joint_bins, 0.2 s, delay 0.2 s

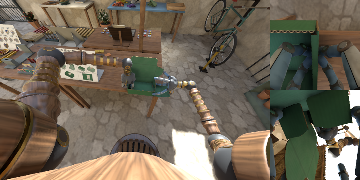R joints 75 36 -85 96 114 -68 -105, 644 -127 909, 16 98 -13, -43 19 88, 195, tips 0 -108 178, 114 0 176, 0 113 177, -114 0 177. L joints 37 87 -110 107 77 -70 27, 639 120 827, 6 0 -100, -69 72 -4, 17, tips 0 20 172, 17 -1 172, 2 -17 172, -16 4 171. Torso joints 308. Base. Camera 106 8 1541, 56 6 -83, 10 -99 0

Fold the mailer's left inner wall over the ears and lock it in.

128 127 128 127 128 128 127 255 128 128 128 128 128 128 128 128 128 128 128 128 129 132 134 130 137 122 106 56 128 136 131 137 128 132 127 119 132 117 126 132 131 128 128 128
